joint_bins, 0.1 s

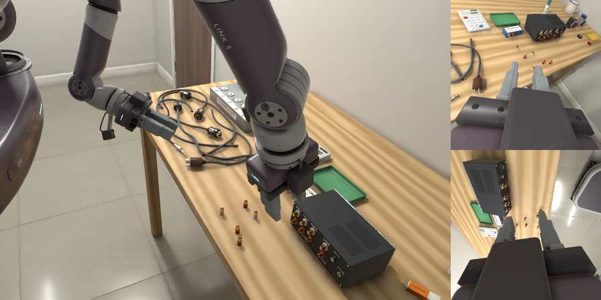R joints 3 44 -1 106 34 19 35, 534 -175 255, 26 17 -95, -90 -32 -30, 44. L joints 31 37 62 104 -52 -80 -14, 393 186 191, 82 -41 -40, -41 -91 9, 28. Torso joints 853. Camera 314 -551 637, 24 79 -56, 96 -26 5

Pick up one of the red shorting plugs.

123 132 131 128 124 117 123 118 114 132 127 123 142 128 134 76 128
